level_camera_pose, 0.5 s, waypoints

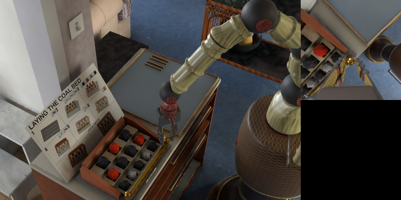R 81 1285 973, 0 100 0, 96 0 28, 33. Base. Camera 1369, 1 73 68, 100 -1 0
R520821493500600500596500528033 B500500500

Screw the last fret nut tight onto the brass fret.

R520821493500600500515500599033
